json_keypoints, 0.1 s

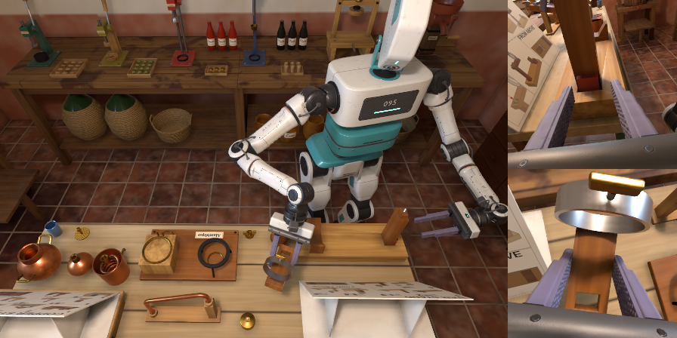R 497 -477 167, 39 -30 -87, -58 -81 2, 53. L 453 78 104, -18 -95 -27, -98 19 -2, 52. Base. Camera 896 -650 1113, -65 15 -75, 24 97 -1
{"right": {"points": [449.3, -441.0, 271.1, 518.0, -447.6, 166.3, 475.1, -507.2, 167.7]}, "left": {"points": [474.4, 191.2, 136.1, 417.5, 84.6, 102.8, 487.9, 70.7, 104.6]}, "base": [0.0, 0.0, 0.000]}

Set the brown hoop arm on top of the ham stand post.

{"right": {"points": [446.1, -440.5, 273.6, 512.6, -451.2, 169.3, 475.5, -502.8, 170.3]}, "left": {"points": [471.8, 191.2, 137.7, 415.3, 84.6, 104.3, 485.6, 70.8, 106.3]}, "base": [-40.7, 0.0, 0.005]}
